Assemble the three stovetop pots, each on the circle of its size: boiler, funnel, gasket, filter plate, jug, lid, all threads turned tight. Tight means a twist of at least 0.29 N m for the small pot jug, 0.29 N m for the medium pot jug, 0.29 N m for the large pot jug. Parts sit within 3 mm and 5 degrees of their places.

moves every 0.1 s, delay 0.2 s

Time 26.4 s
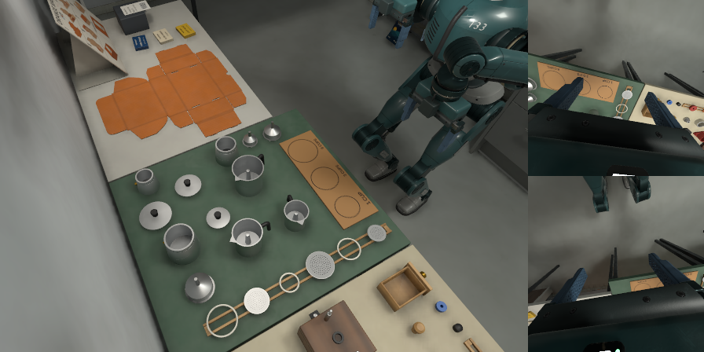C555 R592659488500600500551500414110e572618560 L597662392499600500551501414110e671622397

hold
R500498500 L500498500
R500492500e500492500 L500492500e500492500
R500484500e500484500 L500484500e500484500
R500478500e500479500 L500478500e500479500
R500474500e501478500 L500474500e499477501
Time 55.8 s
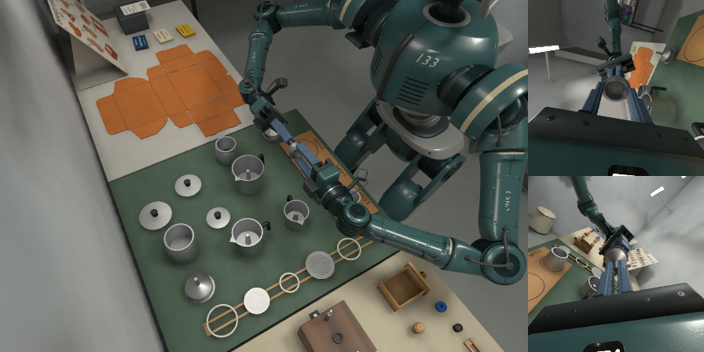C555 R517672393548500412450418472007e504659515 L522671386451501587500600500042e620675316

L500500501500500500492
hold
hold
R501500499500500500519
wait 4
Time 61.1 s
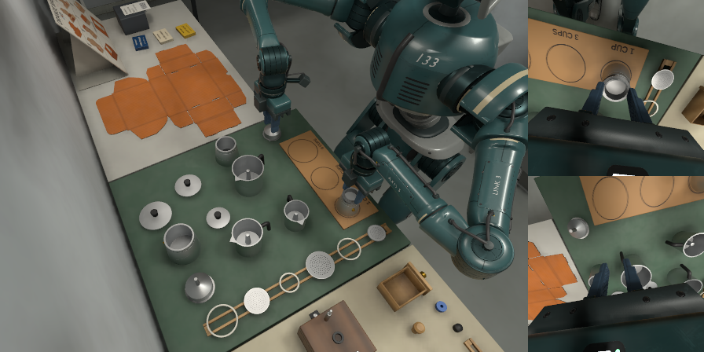C555 R505682416500600500549501413026e493618490 L561706376500600500548500412042e599652311

L500502500
hold
L500500499
L500494499
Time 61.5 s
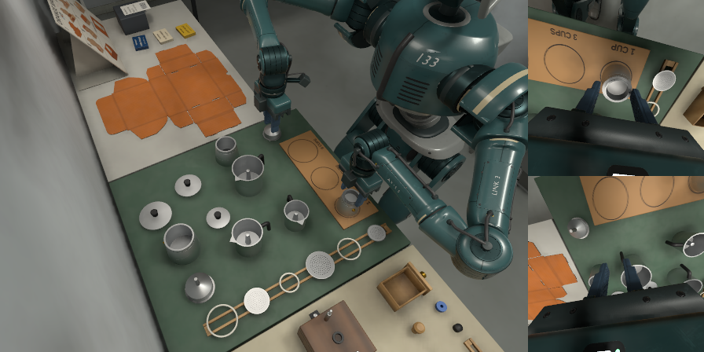C555 R505682416500600500549501413026e493618490 L561708376500600500548500412054e599652311

L499487499
L495484493
L488485484500500500511
L476489470
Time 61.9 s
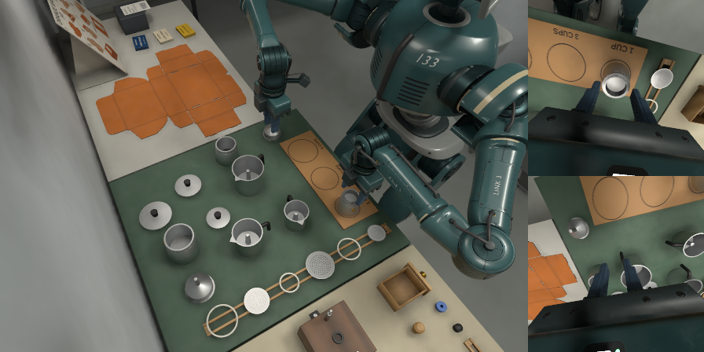C555 R505682416500600500549501413026e493619490 L560703374500600500548500412054e599650310

L466493459e510488494
L463498454e507490496
L462502453e502493498
L462504452499500501500
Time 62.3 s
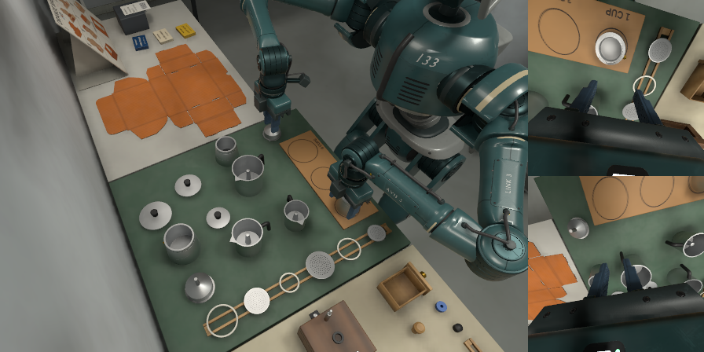C555 R505682416500600500549501413026e493619490 L547700358501600501548500412065e603645308

L462505452
L462508453
L463511454
R500500500 L465518456
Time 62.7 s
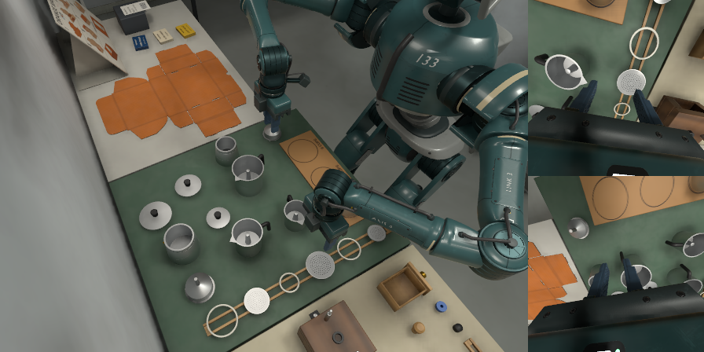C555 R505682416500600500549501413026e493619490 L530702338500600501548500412065e600645309

L468524461
L478527473
L489525486e490506506
L496516495e495503503
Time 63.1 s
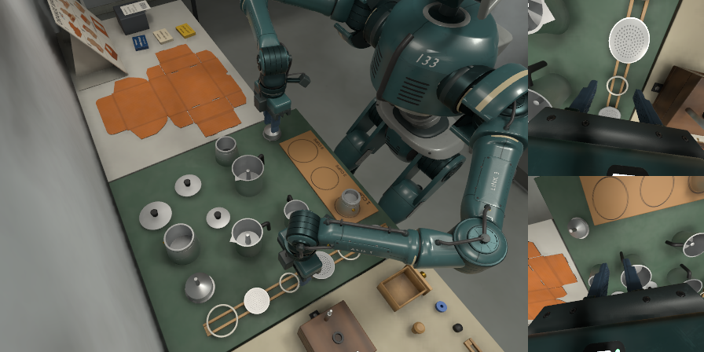C555 R505682416500600500549501413026e493619490 L518710322500600501548501413065e593647312

hold
L500501501
hold
L500502500
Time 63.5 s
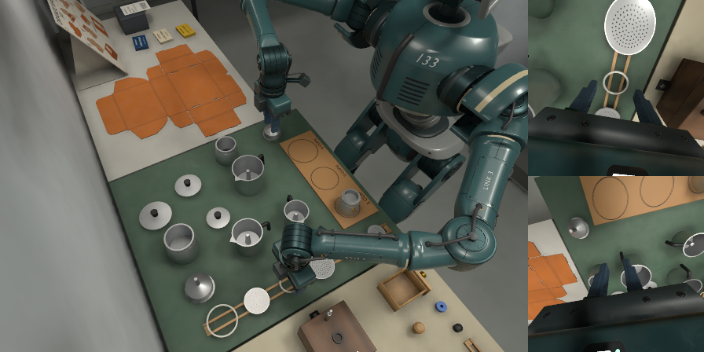C555 R505682416500600500549501413026e493618490 L516715320500600500548500412065e590649314

L500510501
L500517501
L500517500
L500513500
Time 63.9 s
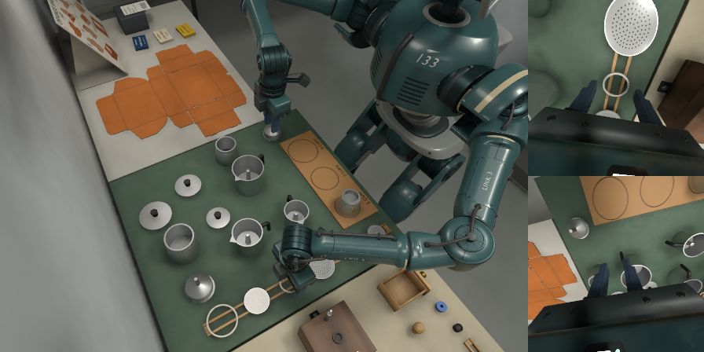C555 R505682416500600500549501413026e493619490 L516719320500600500548500412065e590651314

hold
L500502500
hold
L500500500500500500483
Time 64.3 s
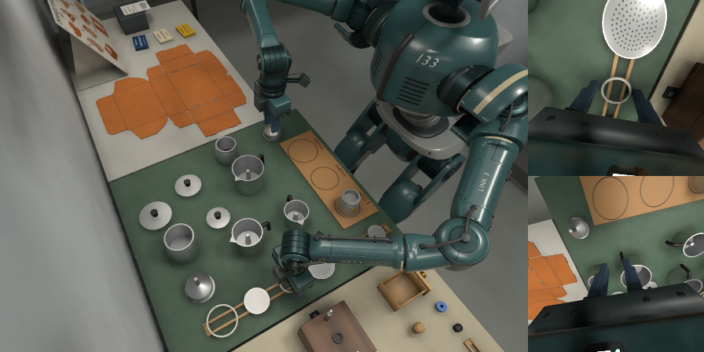C555 R505682416500600500549501413026e493619490 L516722320500600500548500412065e590652315

hold
hold
hold
hold
hold
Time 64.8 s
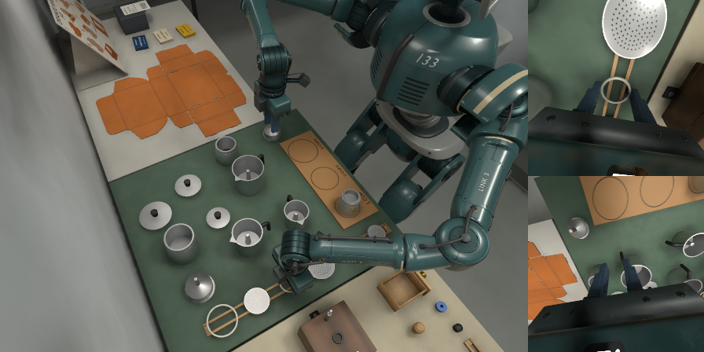C555 R505682416500600500549501413026e493619490 L516722320500600500548500412051e590652315

L500500500500500500496
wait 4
L504483505500501500504
L509466512500502500500
L519462524500508500500
L528469537500516499500
L533476544500520499500e519488490
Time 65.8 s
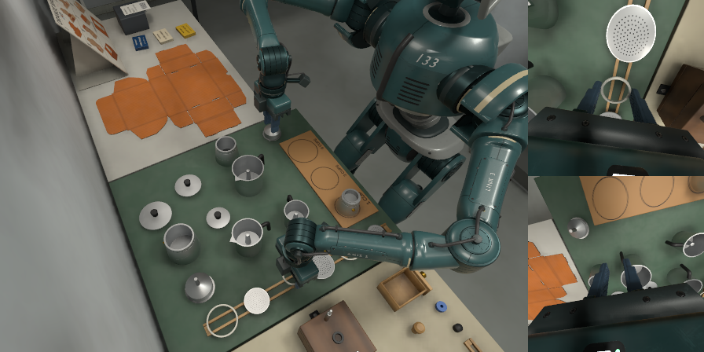C555 R505682416500600500549501413026e493619490 L521711326499600500543500410051e594648312

L535481545501520499500e514490493
L536485547501520499500e511494495
L537488548501520499500e507497497
L537489548501519499500e502497499
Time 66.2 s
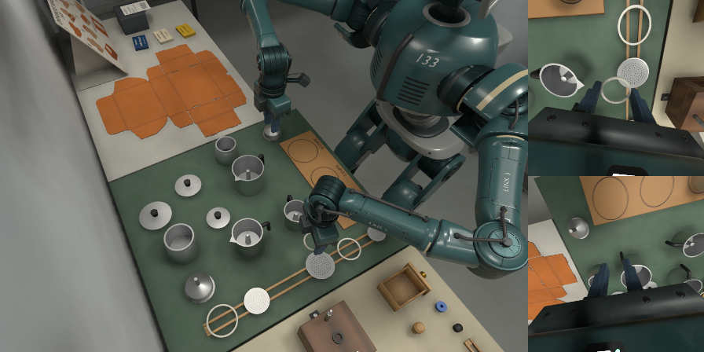C555 R505682416500600500549501413026e493619490 L535702345499600500515500401051e601644308

L537490548501520499500
L536493548500520499500
L535496546500518499500
L527503534501513499500
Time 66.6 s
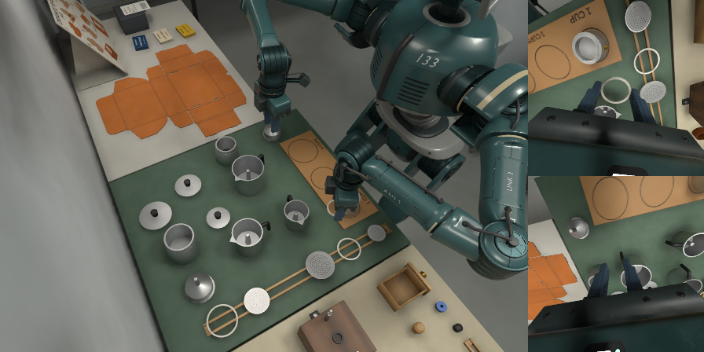C555 R505682416500600500549501413026e493619490 L551698365500600500485499401051e600644308

L516510521501508500500
L507509511
hold
hold
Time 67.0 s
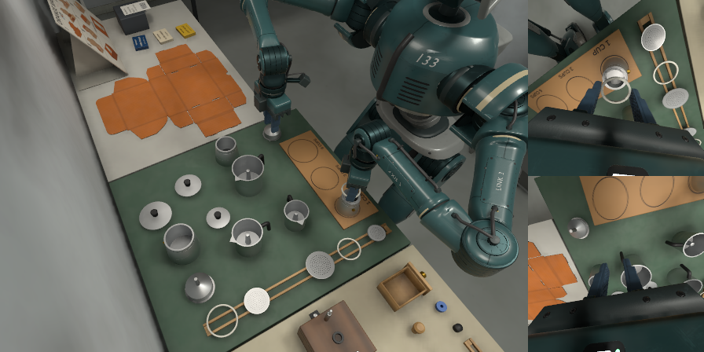C555 R505682416500600501549501413026e493619490 L559700376500600500472500404051e597646310

hold
L501506499499500496500
L502512499498500492500
R500500500 L501513499497500490500
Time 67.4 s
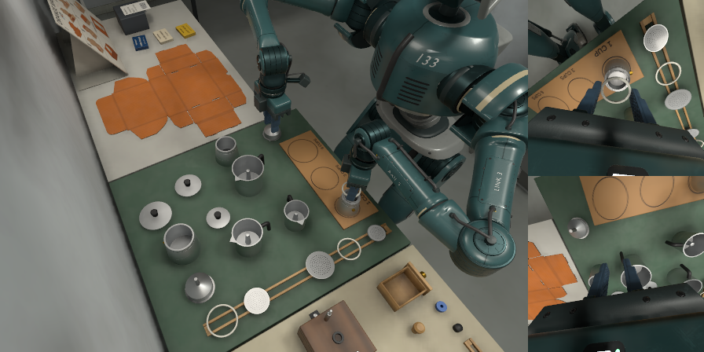C555 R505682416500600500549501413026e493619490 L559701376500600500472500404051e596647310

L501511499497500491500
L501509499
L501506499500500498500
L502503499
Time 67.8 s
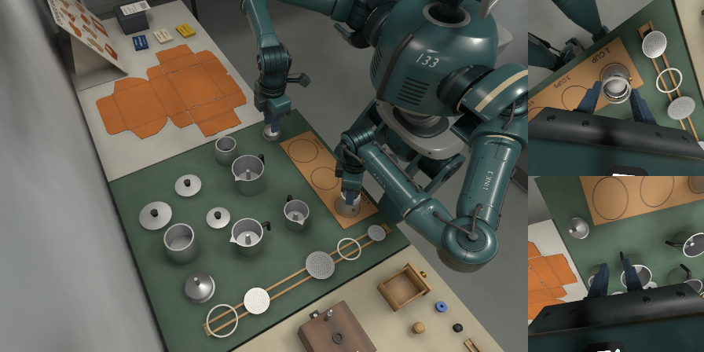C555 R505682416500600500549501413026e493619490 L560706376514599496472500404051e591649313

L503501499500500501500
L503501500501500504500
L502502500502500507500
L501503500503500509500
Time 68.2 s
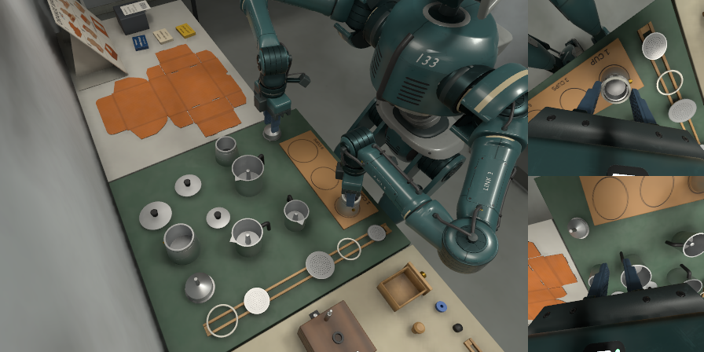C555 R505682416500600500549501413026e493619490 L561707375512599497472500404051e593650313

L500503500503500509500
hold
L500502500500500502500
hold
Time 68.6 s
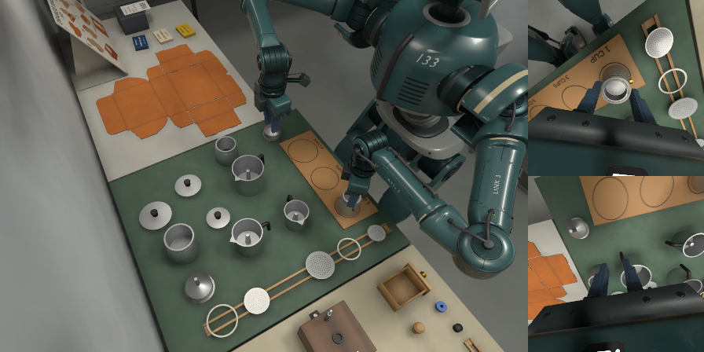C555 R505682416500600500549501413026e493618490 L561708375500600500472500404051e599650310

hold
L500501500
L499500500500500499512
hold
hold
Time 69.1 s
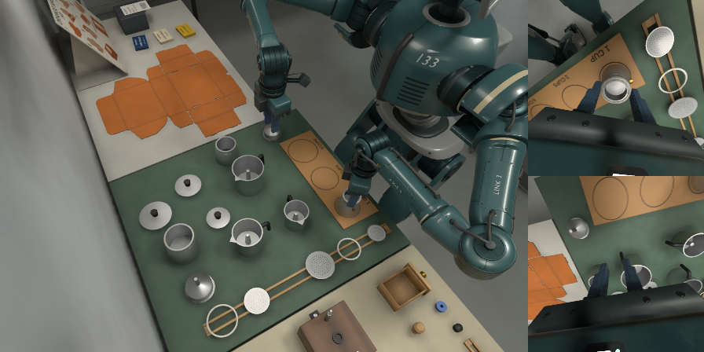C555 R505682416500600500549501413026e493619490 L561708375500600500472500404051e599650310

L500499500
L500498500
L500492500
L501486499e499489498
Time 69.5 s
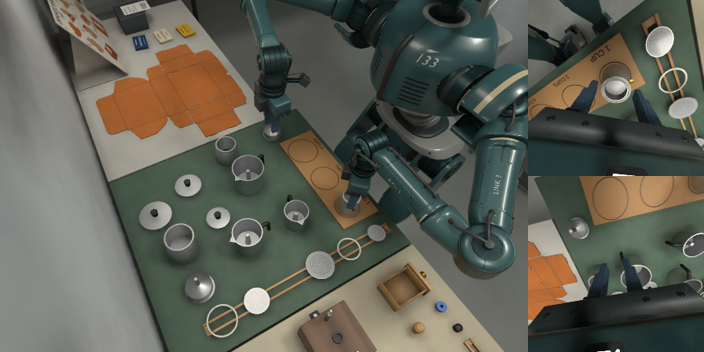C555 R505682416500600500549501413026e493619490 L561707375500600500472500404063e599650310

L505482494500499500500
L510482486499497498503
L522490471499492495500
L533502459499487493500
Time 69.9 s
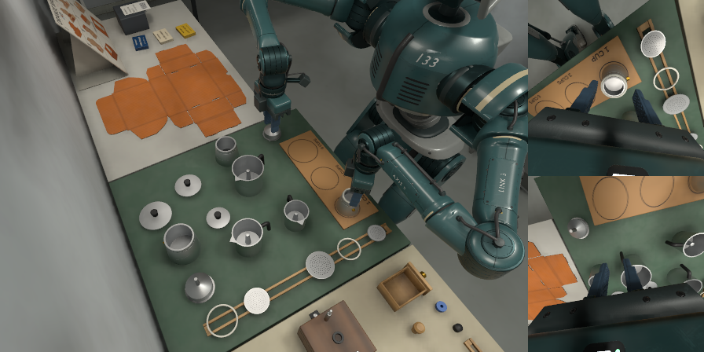C555 R505682416500600500549501413026e493619490 L563700372501600500474500403066e601645308

L534518459499485492500
L528531467499486491500
L517534480499491494500
L507529491499496498500
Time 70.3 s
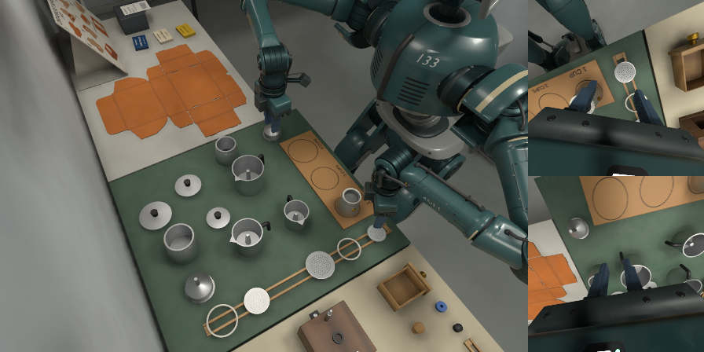C555 R505682416500600500549501413026e493619490 L576707356513599500494501400066e623645304

L502517498
hold
hold
hold
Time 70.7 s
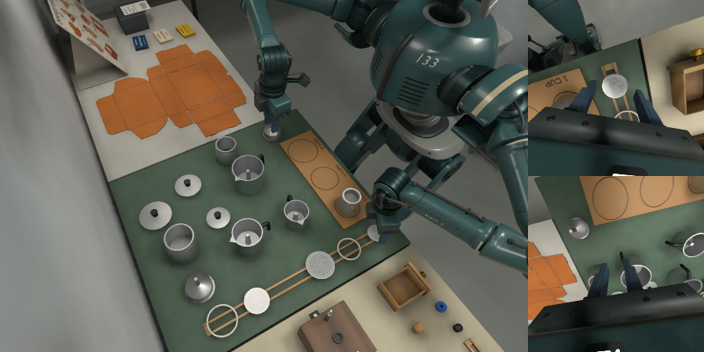C555 R505682416500600500549501413026e493619490 L578715354515599500498500400066e626647305

hold
L499508500
L498517500
L499517500
L500512500
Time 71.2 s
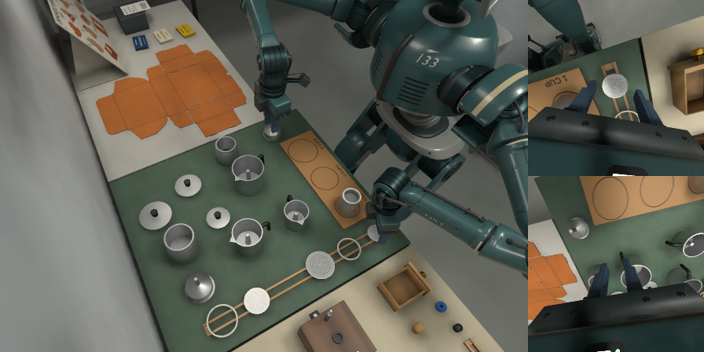C555 R505682416500600500549501413026e493619490 L578717354515599500498500400066e625649305

L500506500
L500502500
hold
L500500500500500500481
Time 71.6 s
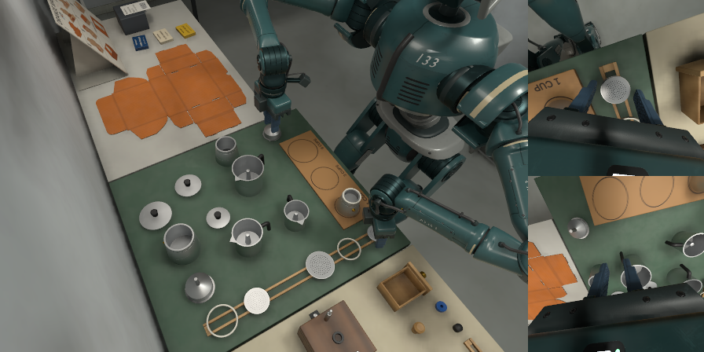C555 R505682416500600500549501413026e493619490 L578722354515599500498500400066e624650305

hold
hold
hold
hold
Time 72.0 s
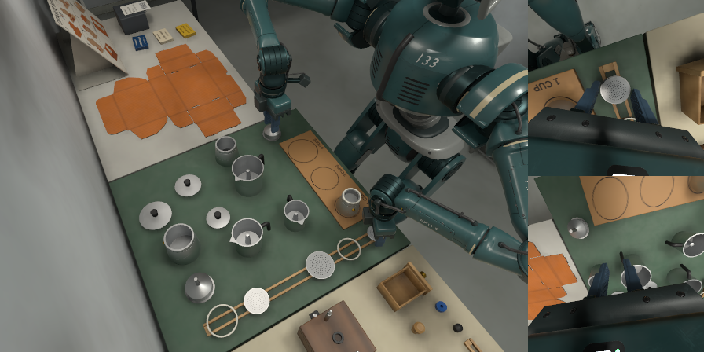C555 R505682416500600500549501413026e493619490 L578722354515599500498500400051e625650305

L500500500500500500496
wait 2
L498479502500500500504e497489498
L495457505500498500500
L487449513500488499500
L477453523500478499500
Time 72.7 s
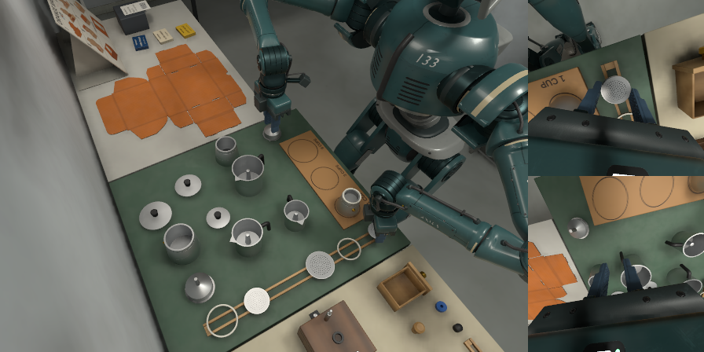C555 R505682416500600501549501413026e493618490 L577715354514599500498500400050e624648305

L465465534500471499500
L460480540500470499500e441499512
L467497534500477500500
L480510521501486501500
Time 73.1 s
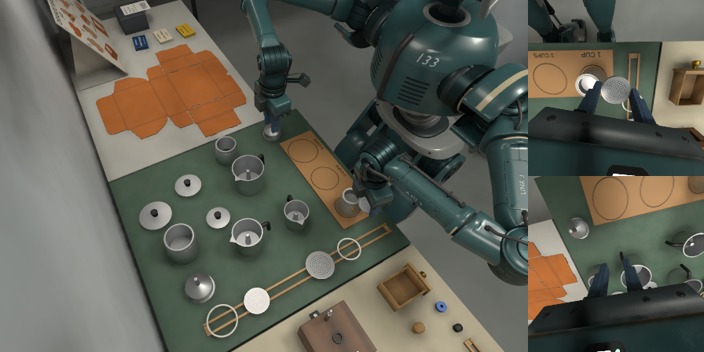C555 R505682416500600501549501413026e493618490 L566698366514599504532500405050e611644306

L491510509501493501500
L497504503
L499501501
hold
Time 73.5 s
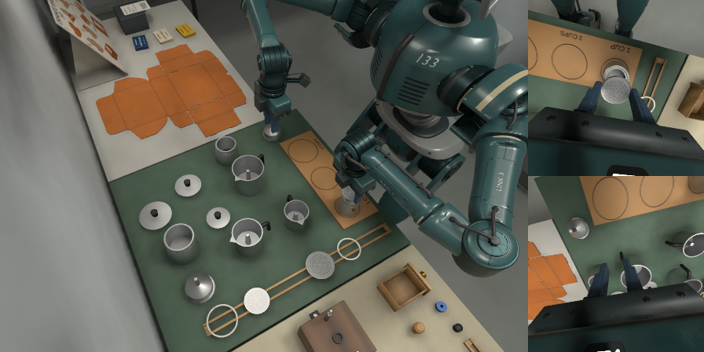C555 R505682416500600501549501413026e493618490 L558700374513599507549500413050e597646310

L501501500
L503504502
L506507504
L506508504
L505508503
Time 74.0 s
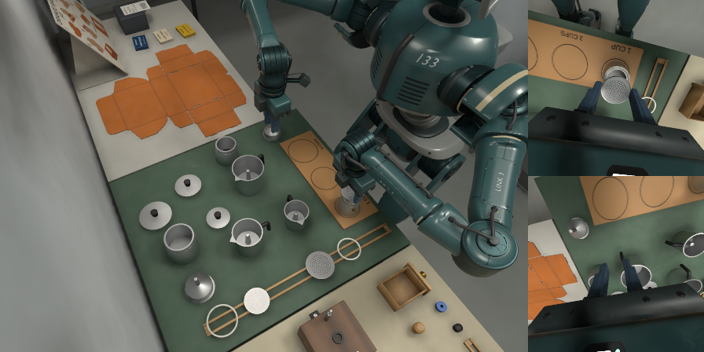C555 R505682416500600500549501413026e493618490 L559701374513599507549500413050e597647310

L504507502
L502506501
L500505500
L499505500
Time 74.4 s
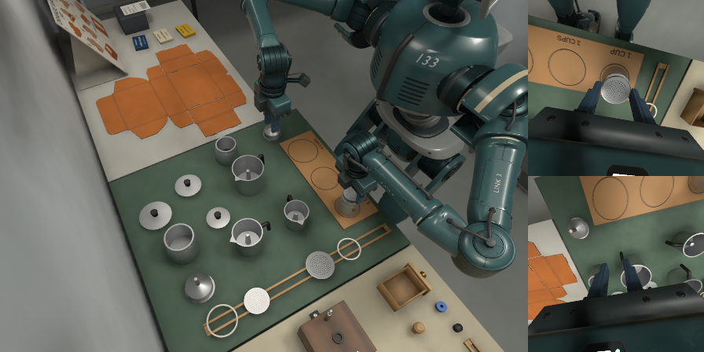C555 R505682416500600500549501413026e493618490 L561705375513599507548500413050e598649310

L500504500
L500504500
hold
hold
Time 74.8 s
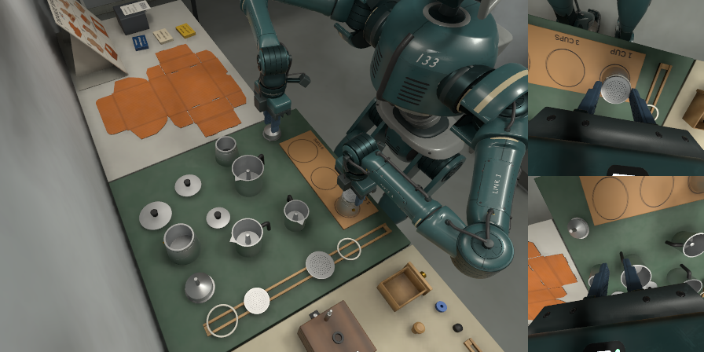C555 R505682416500600500549501413026e493618490 L561706375513599507548500413050e598650311

L500501500
L500500500500500500513
hold
hold
hold
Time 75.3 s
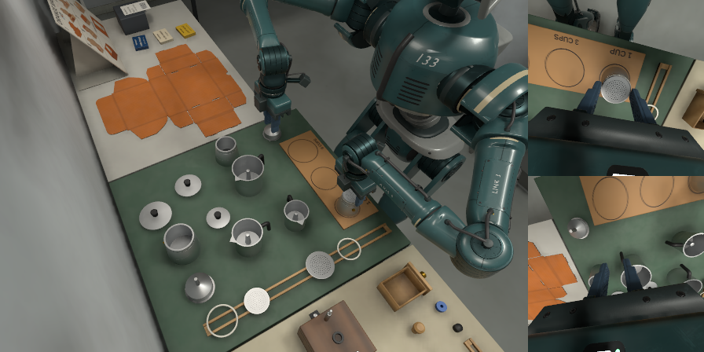C555 R505682416500600500549501413026e493619490 L561706375513599507549499413060e597650311

R502501499498502500540 L500498500
R511506494493511498540 L500492500
R520512489486521496540 L499486500
R527517486482528494540 L495483499500499500500
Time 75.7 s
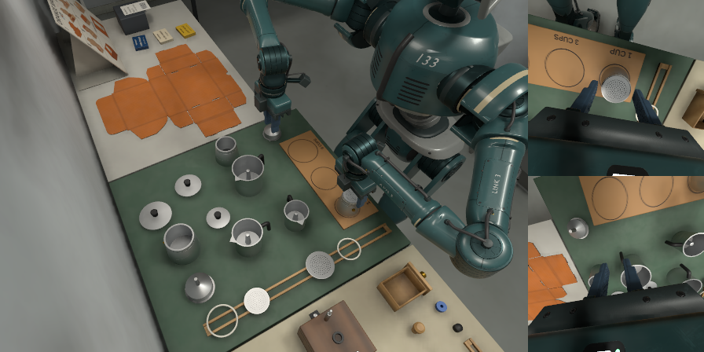C555 R506682415500600498546498411031e493620491 L561706375513599507548500413063e597649311

R531518484480531491540 L488484497500495500521
R532518483479532488532 L476487493499483502500
R532518483479532485500 L463490489497471503500
R532517483479531482500 L453495486496462504500
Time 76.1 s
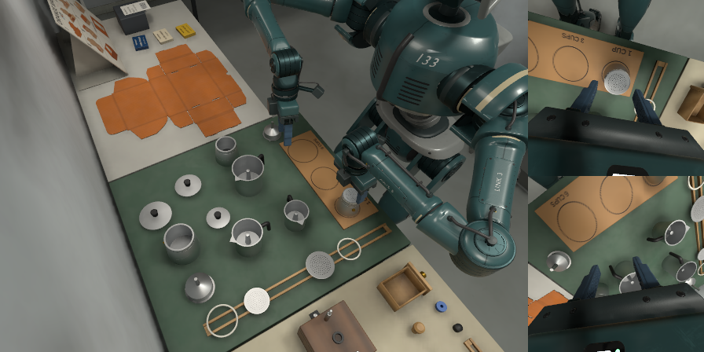C555 R516689410504597474511474404063e493625496 L558700375513599507551500414064e596647311

R531517483479529479500 L449500485495458504500e482496508
R532517483479528477500 L448503484494457503500e478497511
R531516483480526475500 L452506484494461502500e478498512
R530515484481523474500 L464509488496471502500e483503511
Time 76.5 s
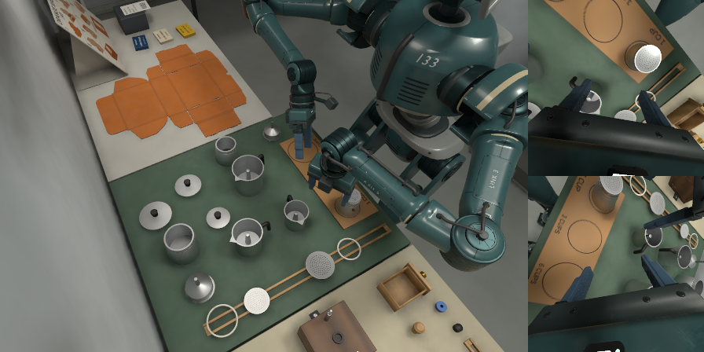C555 R532697402509579440453450427086e496646503 L537697368503600505591499459084e588645314

R528515485482520474500 L477511492497481501500e489505508
R523512487486516477500 L488509496498490501500
R517509490490510482500e535548514
R514508492491508485500e544548517
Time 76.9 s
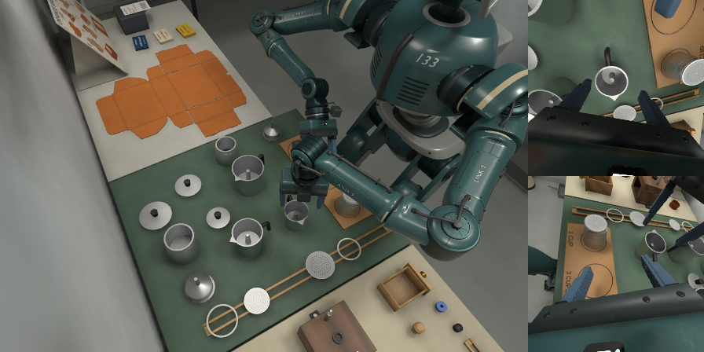C555 R545703395512556418417461461086e506669508 L523701364501600500600499497084e582646318

R513509494491508486500e550545516
R514509492491508484500e552540513
R518511489489508479500e556536509
R519514486488507478500e554531503
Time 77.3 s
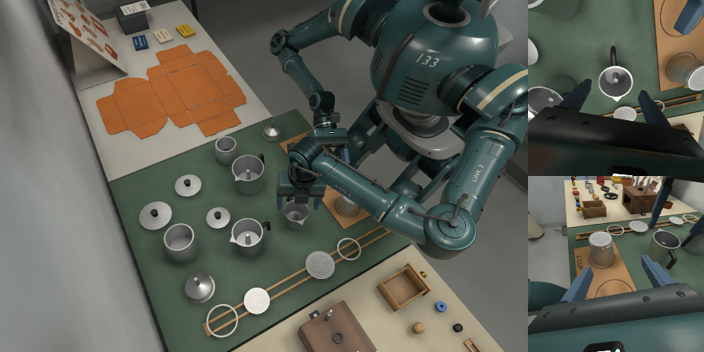C555 R551706391513541410405478477086e526689514 L522702364500600500600500498084e582646318

R514516483492505487500e539524492
R508514484497502495500e522516487
R504507490
hold
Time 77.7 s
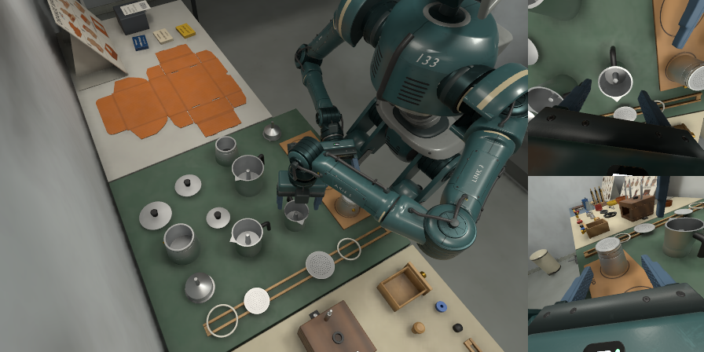C555 R558712385513526404401499487086e543699512 L522701364500600500600500498084e582646318

hold
R504503488e510508488 L499511501
R508505476e520516477 L499521502
R509505476e521515477 L500522501
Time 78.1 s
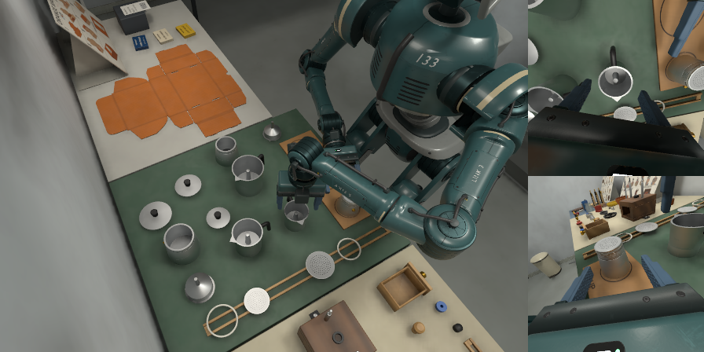C555 R559713383513526404401500486086e545701509 L522702364500600500600500498084e582647318

R506503484e517510484 L500516501
R503501492 L500509501
hold
hold
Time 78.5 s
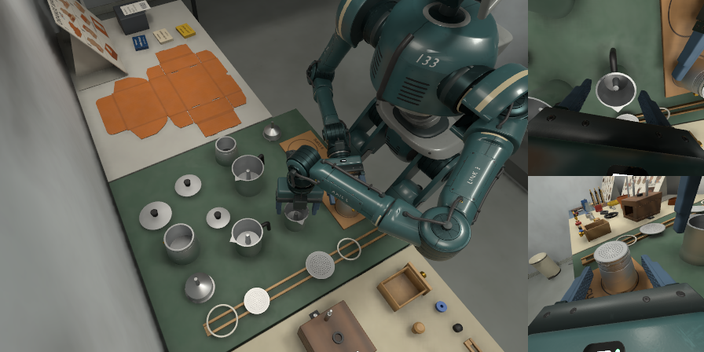C555 R562715374513526404401500486086e552706502 L522710364500600500600500498084e582650319

R500500500500500500460 L500500499500500500477
R500500500500500500460
R500500500500500500460
R500500500500500500460
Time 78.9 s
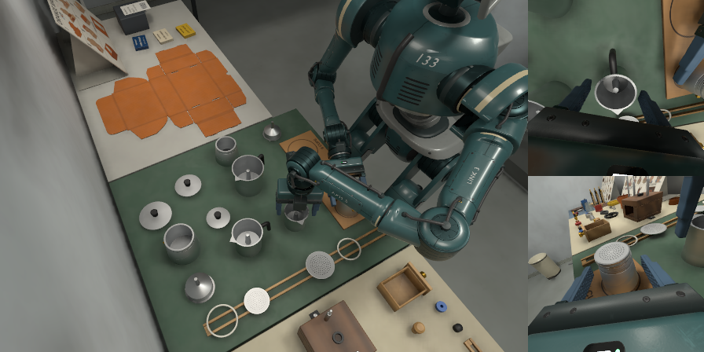C555 R562715373513526404401500486075e552706501 L522711364500600500600500498075e582650319

R500500500500500500460
R500500500500500500490
R500500500500500500490 L500500500500500500491
R500500500500500500490
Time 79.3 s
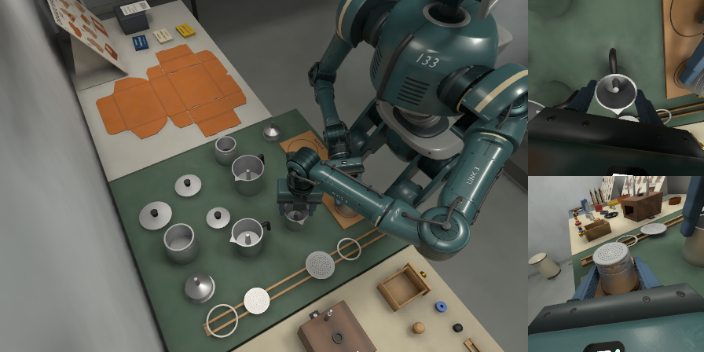C555 R562715373513526404401500486060e552706501 L522711364500600500600500498067e582650319

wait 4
L502483501
L505468501500502500500
L511465502500512500500
L517472503500524500500
L525476504500534500500e512485490
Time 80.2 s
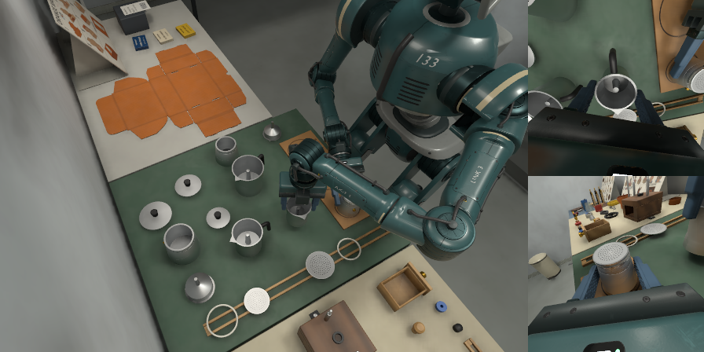C555 R562715373513526404401500486060e552706501 L525700365500600500600500491067e583646317

L533479505500540499500e516485488
L537482506500542499500
L537485506500541500500
L532489505500535500500
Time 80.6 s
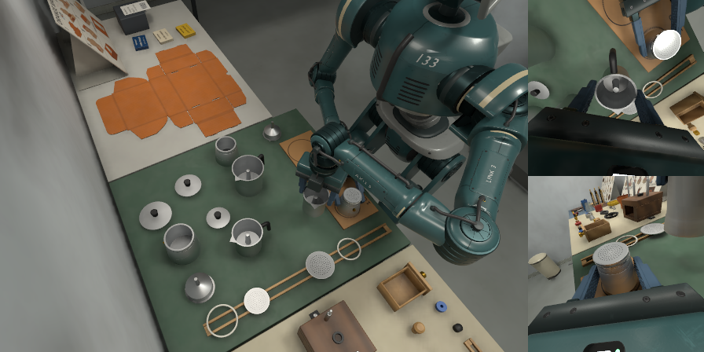C555 R562715373513526404401500486060e552706501 L536692366500600500583500445067e588641314

L525492504500527499500
L514495503500515499500
hold
hold
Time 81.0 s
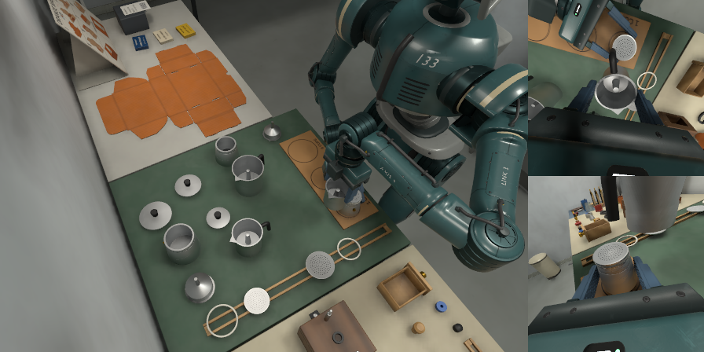C555 R562715373513526404401500486060e552706501 L548687368500600500549500413067e595639310

hold
L510505505502500497500
L519509510503500494500
L522509511504500493500
L519508511504500492500
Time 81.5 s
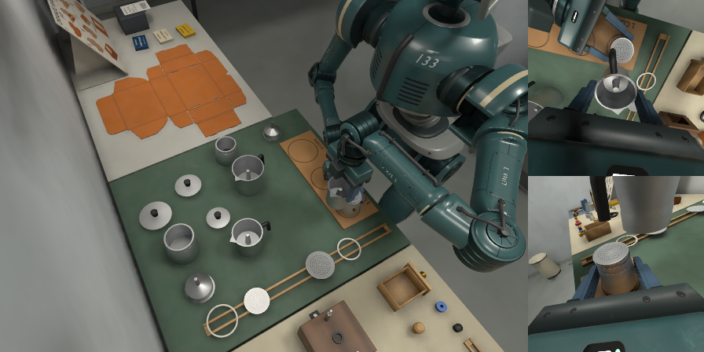C555 R562715373513526404401500486060e552706501 L551689370503600501548500412067e595640310

L513506508504499493500
L507504504503500495500
L503503501502500497500
L502503501
